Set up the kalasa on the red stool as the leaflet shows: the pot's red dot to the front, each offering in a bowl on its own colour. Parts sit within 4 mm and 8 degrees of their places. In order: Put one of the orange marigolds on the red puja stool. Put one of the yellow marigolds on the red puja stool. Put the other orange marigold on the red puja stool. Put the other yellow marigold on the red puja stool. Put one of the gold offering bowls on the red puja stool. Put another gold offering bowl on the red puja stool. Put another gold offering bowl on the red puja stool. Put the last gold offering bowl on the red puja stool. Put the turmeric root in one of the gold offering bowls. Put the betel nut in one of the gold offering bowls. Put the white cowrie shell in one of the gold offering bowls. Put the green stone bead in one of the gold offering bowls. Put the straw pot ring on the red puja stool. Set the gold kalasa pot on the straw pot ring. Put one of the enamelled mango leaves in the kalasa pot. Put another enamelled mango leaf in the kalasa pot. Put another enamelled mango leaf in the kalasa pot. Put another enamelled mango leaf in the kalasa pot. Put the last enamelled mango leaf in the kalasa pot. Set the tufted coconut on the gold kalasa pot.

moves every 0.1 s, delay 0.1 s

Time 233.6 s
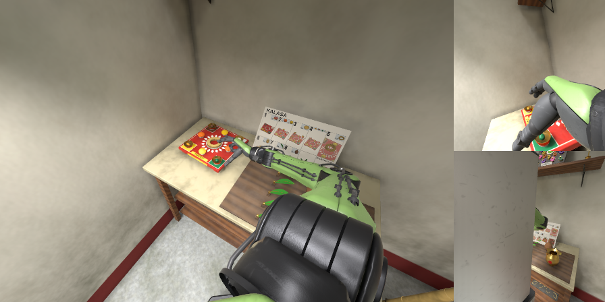C545 R494646394416553501474458587096t515488623i523605624m506606625r490540566e571601317 E450545

B501500482
B501500471
R503499499 B500500461
B500500451
B500500443
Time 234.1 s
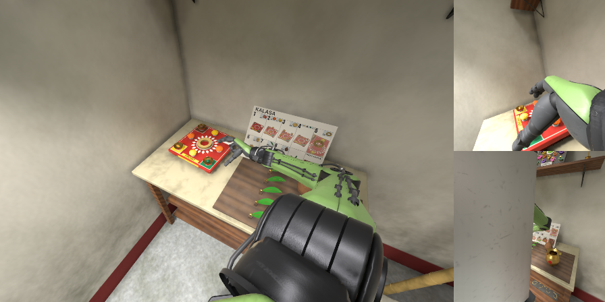C545 R495646394416554501474458587096t515488623i523605624m506606625r490540566e572600316 E450545

R500500500 B500500437
R501500500 B500500431
B500500426
B500500423
B500500422
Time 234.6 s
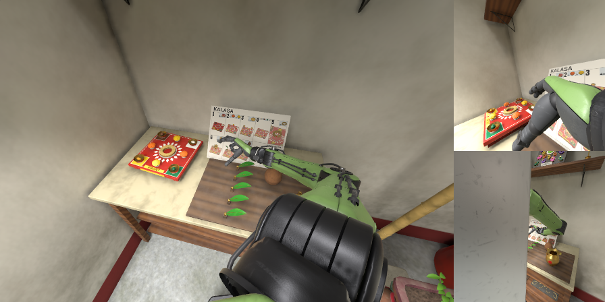C545 R495646394416554501474458587096t515488623i523605624m506606625r490540566e572600316 E450545

B500500422
B500500423
B500500425
B500500430
B500500436
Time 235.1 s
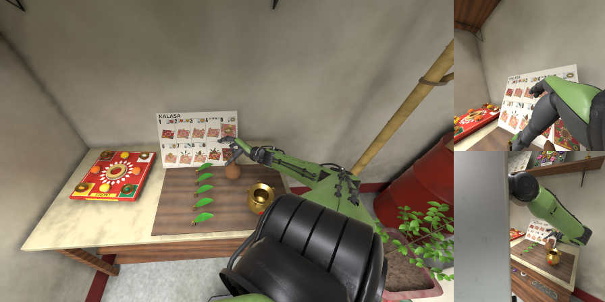C545 R495646394416554501474458587096t515488623i523605624m506606625r490540566e572600316 E450545

B500500443
B500500451
R499500500 B500500460
R498500500 B500500469
B500500480
